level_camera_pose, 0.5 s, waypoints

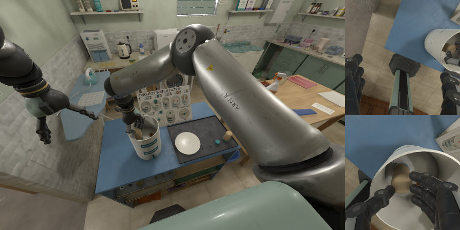R -203 517 390, 1 100 1, 36 -1 93, 23, tips 0 -22 145, 23 20 147, 0 20 146, -23 20 146. L -366 329 262, -1 100 0, 81 1 59, 126, tips 0 76 145, 23 -74 147, 0 -74 147, -23 -74 147. Base. Head -16 46. Camera 1620, 0 72 69, 100 0 0
R449629347501600501536499593023t500500500i500500500m500500500r500500500 L408582315499600500581501559126t500500500i500500500m500500500r500500500 B500500500 E500500

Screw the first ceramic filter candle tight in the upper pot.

R449630347501600500544499590021t500504499i500497499r500498500
